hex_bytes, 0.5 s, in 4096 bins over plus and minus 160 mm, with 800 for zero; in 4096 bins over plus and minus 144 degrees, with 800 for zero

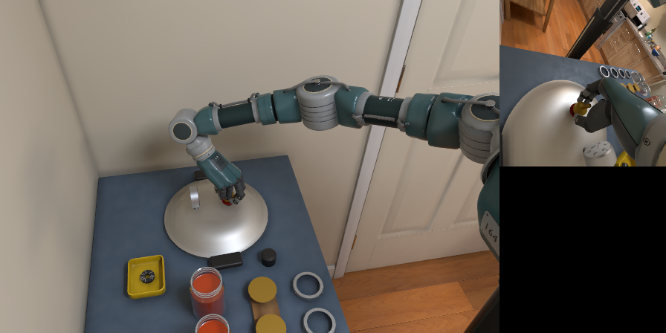R -54 860 770, -1 100 -1, 86 0 -51, 22, tips 15 28 124, 24 66 125, 6 65 125, -10 40 62, -21 40 56. Base. Camera 944, 0 70 71, 100 0 0

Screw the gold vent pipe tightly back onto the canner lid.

80C8067EF808800B42EC180080080080080080080080080080280B7D97F68057D8800800800
